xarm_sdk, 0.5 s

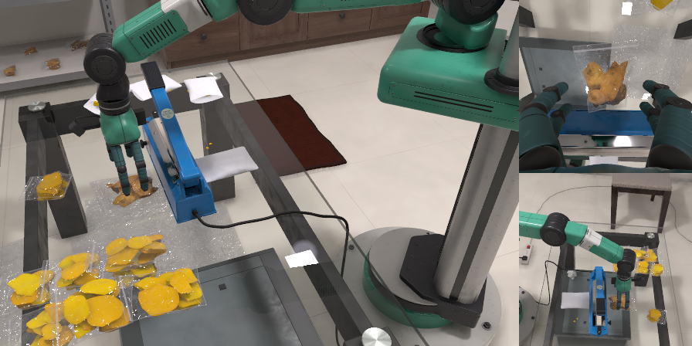R 608 403 60, 1 1 -100, 77 -64 0, 108, tips 18 -62 147, 18 63 147, -18 63 147, -18 -63 147. Camera 7 1016 692, 34 -71 -62, -90 -43 -1
arm.set_servo_cartesian([608.3, 403.2, 60.0, 180.0, -1.1, 50.4])
arm.set_gripper_position(730)
arm.move_thumb(18.4, -61.8, 146.8)
arm.move_index(18.4, 62.6, 146.7)
arm.move_middle(-18.4, 62.6, 146.6)
arm.move_ring(-18.4, -62.5, 146.5)

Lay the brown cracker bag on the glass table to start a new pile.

arm.set_servo_cartesian([608.2, 403.9, 20.7, 179.8, -1.6, 50.1])
arm.set_gripper_position(659)
arm.move_thumb(18.4, -57.5, 146.9)
arm.move_index(18.4, 56.5, 146.7)
arm.move_middle(-18.4, 56.5, 146.6)
arm.move_ring(-18.4, -56.5, 146.5)
